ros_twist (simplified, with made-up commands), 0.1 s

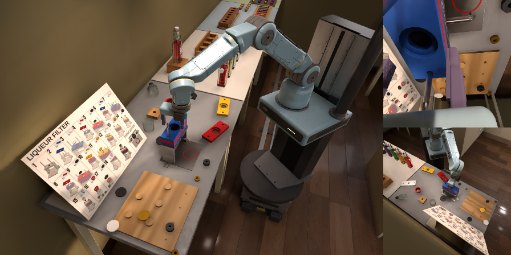R 697 0 1017, 2 -1 -100, -71 71 -2, 64. Base. Camera 1024 636 1689, -37 -62 -69, -87 50 1

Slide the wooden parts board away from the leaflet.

twist: {linear: {x: 0.080, y: 0.095, z: 0.027}, angular: {x: -0.13, y: -0.20, z: 1.49}}
gripper: {position: 0.064}
cmd_vel: {linear: {x: 0.000, y: 0.000}, angular: {z: 0.00}}
